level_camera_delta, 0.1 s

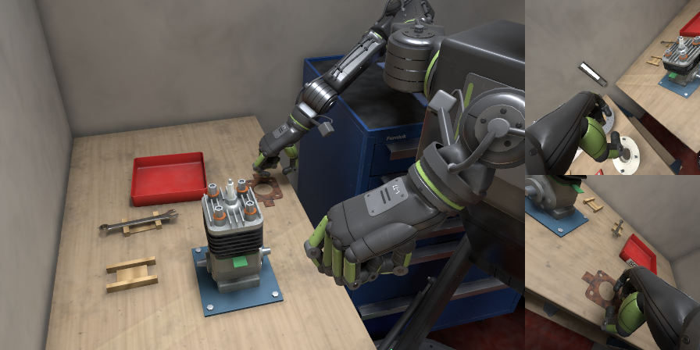R 31 672 952, -1 100 0, -97 -1 -24, 17, tips 17 24 107, 17 70 108, 6 43 75, -10 40 67, -22 39 60. L 103 396 367, 0 100 -1, 100 0 -1, 18, tips 17 -23 106, 17 -70 108, 6 -44 74, -10 -40 66, -21 -39 60. Base. Camera 706, 0 57 82, 100 0 0

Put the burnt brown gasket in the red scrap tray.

R500521500500500499501t500500500i499500500m500500500r500500500l500500500 L500500500500500500501t500501500i500500500m500500500r500500500l500500500 B500500500
